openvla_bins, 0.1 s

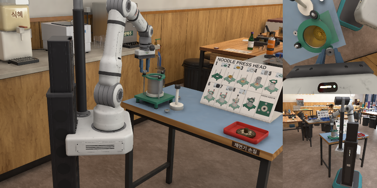R 17 -139 1869, -3 95 31, -86 14 -49, 29. Base. Camera 656, 3 -95 -32

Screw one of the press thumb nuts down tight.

128 128 128 127 168 142 0 128 128 128
